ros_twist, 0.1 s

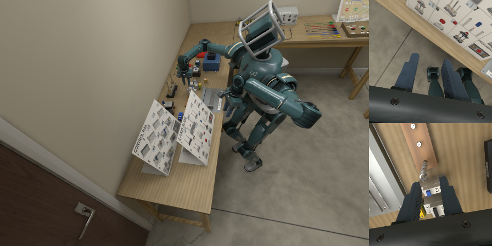R 426 -337 980, 2 2 -100, 79 -61 1, 28. L 381 217 1160, 30 -6 -95, -19 -98 0, 35. Base. Camera 717 807 1912, -11 -64 -76, -92 35 -16

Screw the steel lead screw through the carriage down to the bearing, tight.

right_twist: {linear: {x: -0.024, y: 0.028, z: -0.008}, angular: {x: -0.10, y: 0.09, z: 0.14}}
right_gripper: {position: 0.028}
left_twist: {linear: {x: 0.000, y: 0.000, z: 0.000}, angular: {x: 0.00, y: 0.00, z: 0.00}}
left_gripper: {position: 0.035}
cmd_vel: {linear: {x: 0.000, y: 0.000}, angular: {z: 0.00}}
